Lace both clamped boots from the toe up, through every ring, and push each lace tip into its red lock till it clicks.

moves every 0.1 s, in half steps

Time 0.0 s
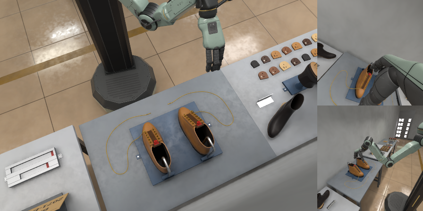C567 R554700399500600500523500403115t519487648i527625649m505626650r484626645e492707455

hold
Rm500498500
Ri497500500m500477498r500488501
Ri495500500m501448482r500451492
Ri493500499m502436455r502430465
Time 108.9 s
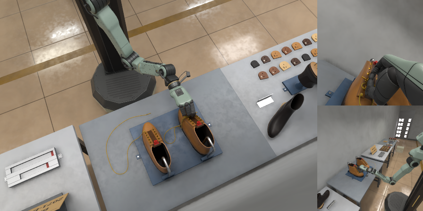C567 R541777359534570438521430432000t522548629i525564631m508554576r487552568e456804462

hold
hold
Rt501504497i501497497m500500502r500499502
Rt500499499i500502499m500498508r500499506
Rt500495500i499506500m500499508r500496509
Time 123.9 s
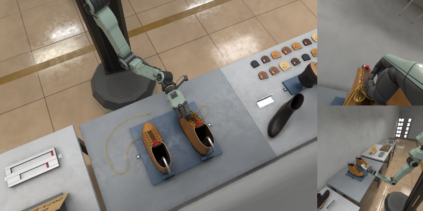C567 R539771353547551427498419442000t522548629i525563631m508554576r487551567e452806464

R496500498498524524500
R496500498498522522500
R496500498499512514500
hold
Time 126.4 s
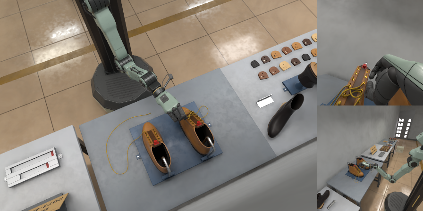C567 R531770354561563452521429433000t522543629i524571631m508552589r487549580e446806457

R497510486509484493500
hold
hold
R500500502500498500500
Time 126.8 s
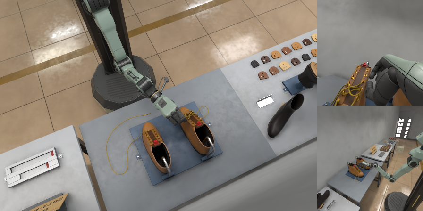C567 R530771352566563459524431431000t522543629i524571631m508552589r487549580e444805454

hold
R500500502500502504500
R505500512497504514500
R510498521492506525500
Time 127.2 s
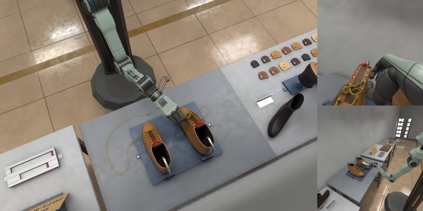C567 R531771353563566458527432432000t522543629i524571631m508552589r487549580e445805454

R510498525490508529500
R512498525493508531500
R516502521493508531500
R519504516493508531500
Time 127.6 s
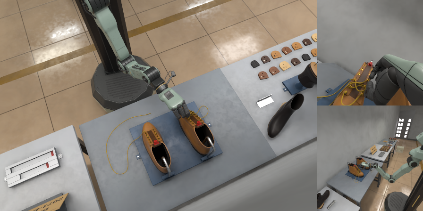C567 R533772358544575450538435434000t522543629i524571631m508552589r487549580e451803456

R523508514493508531500
R525512510494508529500
R522512504496506520500
R514510501497502512500
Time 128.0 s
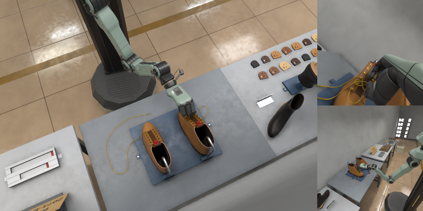C567 R536774360526579445546440435000t522543629i524571631m508552589r487549580e458801456

R508510497
R503508494
R503508494
R501508494
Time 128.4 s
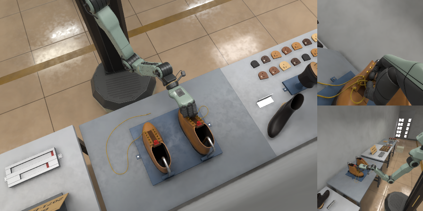C567 R538776359523580444548441435000t522543629i524571631m508552589r487549580e458801456

hold
hold
hold
Rt500503500i501496500
Rt500504500i501495500
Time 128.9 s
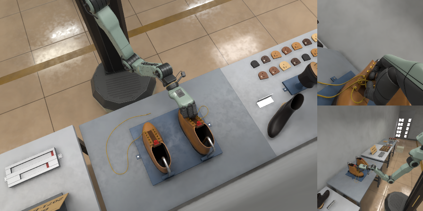C567 R538777359523580444548441435000t522543629i524570631m508552589r487549580e458801456

Rt500504500i501495500
Rt500504500i500495500
Rt500504500i500495500
Rt500504500i501495499
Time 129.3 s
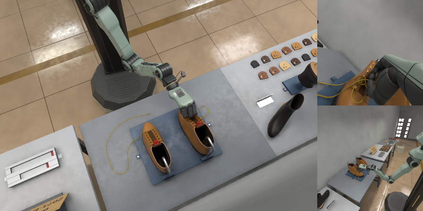C567 R538777359523580444548441435000t522547629i525565631m508552589r487549580e458801456

R500496504t500505499i501495498
R501492508t500501499i500498499
R501490510500502500500t500504497i501494497m500500499r500500499
R501488510t501508495i502491495m500500496r500500496
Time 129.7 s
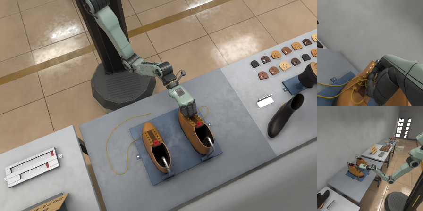C567 R538776360523580444548441435000t522548630i525564632m508552589r487549580e458801456

R501482508500502502500t501510494i502490493
R501476506502506502500m500500496r500500496
R500468504504508502500m500500496r500500497
R500464504506510501500m500500496r500500497
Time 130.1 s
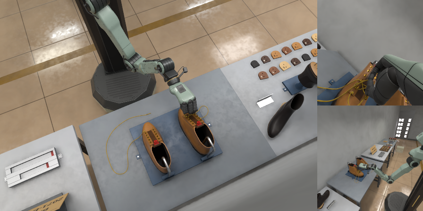C567 R538770361520581445546442432000t523548629i525563631m508552584r487549575e462799455

R500460504506512501500i502490494m500500496r500500497
R502460504504512502500m500500496r500501497
R506458505504512502500m500500496r500501497
R511456507506512501500m500500497r500501497
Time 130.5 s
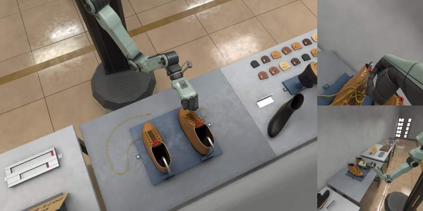C567 R539762362514583446540446426000t523548629i525563631m508552579r487549571e469793452

R513454509506510501500m500501498r500501497
R515454511504510502500m500501498
R515458511504510502500m500501499r500502499
R513464509504508502500m500501499
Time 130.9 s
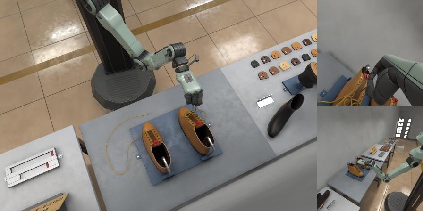C567 R541752365509585449534449421000t523548629i525563631m508554576r487551568e479785449

R508476505502506500500
hold
R500498500500500500500
hold
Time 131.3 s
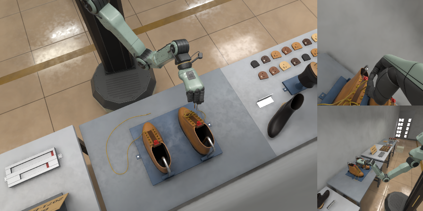C567 R543749366508586449532450420000t523548629i525563631m508554576r487552568e481782449

hold
hold
hold
hold
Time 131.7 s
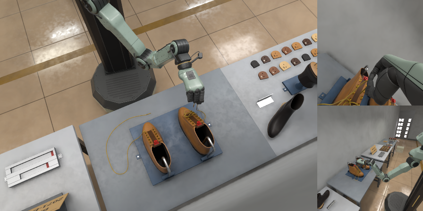C567 R542749365508586449532450420000t523548629i525563631m508554576r487552568e481782449

hold
hold
hold
hold
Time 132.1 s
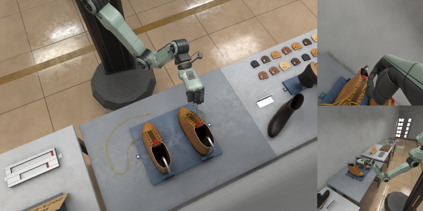C567 R542749365508586449532450420000t523548629i525563631m508554576r487552568e481782449

hold
hold
R514506505502490502500
R529514512506478503500
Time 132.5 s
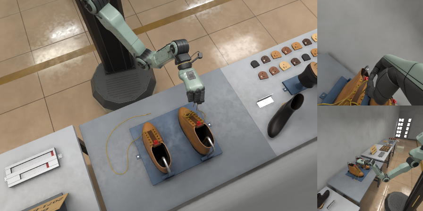C567 R544749366509586450535451420000t523548629i525563631m508554576r487552568e481782448

R539518515508472503500
R546520516510468503500
R548522518510466503500
R548524520510466503500
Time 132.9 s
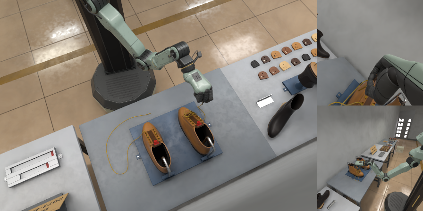C567 R554754370517590460554457428000t523548629i525563631m508554576r487552568e481781446

R548528520510466503500
R550534518510466503500
R550538518510468501500
R548542518510472501500
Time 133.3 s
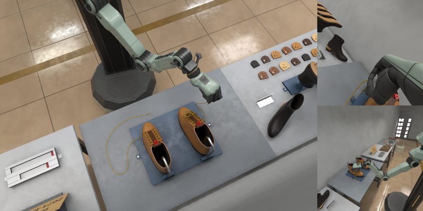C567 R564760374522593470570464439000t523548629i525563631m508554576r487552568e481780444

R544544516508476501500
R542546517506478501500
R540548517506480501500
R539548515506482501500
